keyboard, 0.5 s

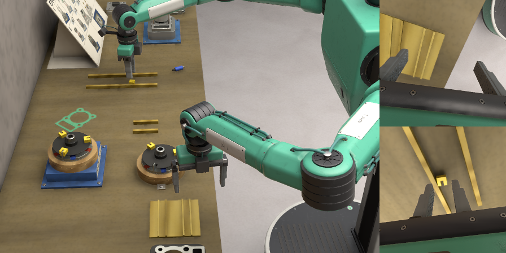R -217 1031 1696, 1 100 -1, 16 1 99, 30. L 15 999 1084, 0 100 0, 98 0 18, 110. Camera 1082, -1 60 80, 100 1 0

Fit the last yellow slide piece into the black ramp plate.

R> f8
